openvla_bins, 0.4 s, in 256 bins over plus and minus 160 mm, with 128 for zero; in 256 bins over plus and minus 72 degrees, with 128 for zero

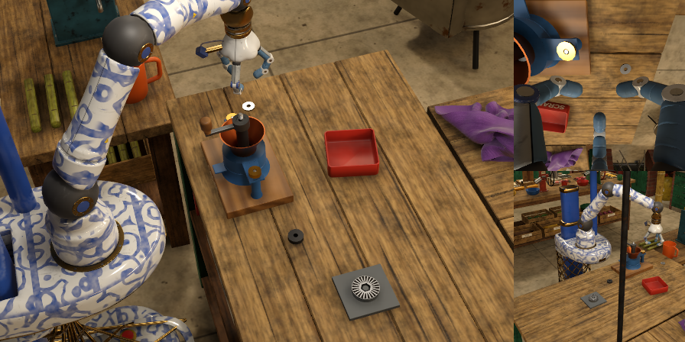R -31 -214 1991, 6 66 75, 23 -74 63, 48, tips 0 -32 133, 28 16 133, -28 16 133. Base. Camera 2295, -5 -67 -74

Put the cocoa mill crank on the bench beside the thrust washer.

124 154 61 128 128 128 86 128 128 128 128 128 128 128 128 128 128 128 128
